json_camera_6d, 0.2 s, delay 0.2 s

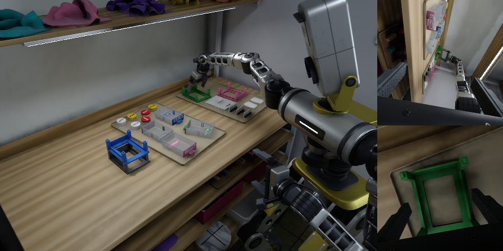R 45 -224 1641, -24 66 71, 75 -35 57, 102. L 219 138 899, -41 -33 85, -6 -92 -39, 110. Base. Camera 738, 1 -85 -53
{"right": {"position": [0.045, -0.224, 1.641], "rotation": [-0.623, -0.666, 0.410, 0.746, -0.347, 0.569], "gripper": 0.102}, "left": {"position": [0.219, 0.138, 0.899], "rotation": [-0.911, 0.212, -0.353, -0.063, -0.918, -0.391], "gripper": 0.110}, "base": [0.000, 0.000, 0.000]}

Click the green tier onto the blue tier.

{"right": {"position": [0.045, -0.195, 1.659], "rotation": [-0.624, -0.667, 0.407, 0.746, -0.352, 0.566], "gripper": 0.102}, "left": {"position": [0.219, 0.138, 0.899], "rotation": [-0.911, 0.212, -0.353, -0.062, -0.919, -0.390], "gripper": 0.110}, "base": [0.000, 0.000, 0.000]}
